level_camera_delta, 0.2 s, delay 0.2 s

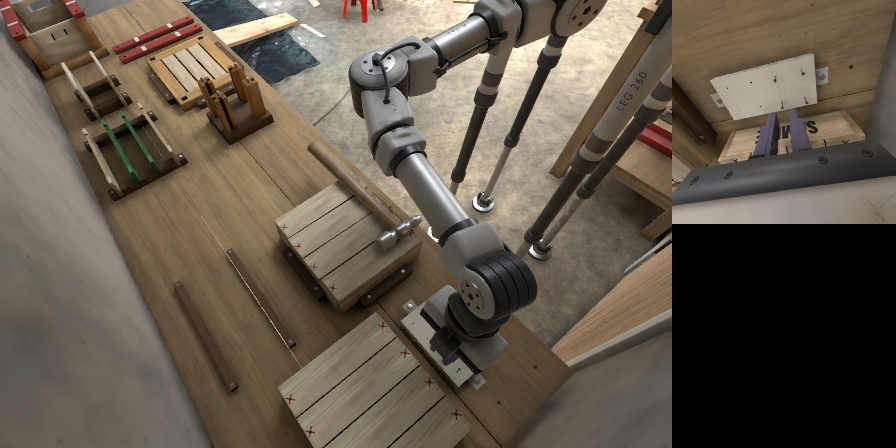R 130 629 155, -11 99 -8, 60 0 -80, 16. Base. Camera 686, -6 84 54, 100 7 0

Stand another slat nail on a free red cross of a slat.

R501514499499500499500 B500500500
